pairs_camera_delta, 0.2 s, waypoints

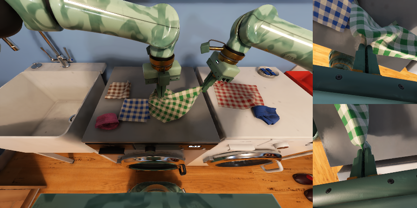R 199 -71 429, -24 61 76, -5 -78 62, 3. L 18 -40 404, 2 63 78, 98 -15 10, 3. Base. Head 0 52. Camera 1297, 0 -62 -78

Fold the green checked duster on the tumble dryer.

R: position x=-9 y=-8 z=-22 rotation rx=+0.0 ry=+2.9 rz=+0.9 grip=+1 | L: position x=-15 y=-24 z=-18 rotation rx=-0.1 ry=+2.7 rz=+3.8 grip=+2 | base forward=+0 left=+0 turn_left=+0.0 | head pan=+0.2 tilt=+0.0
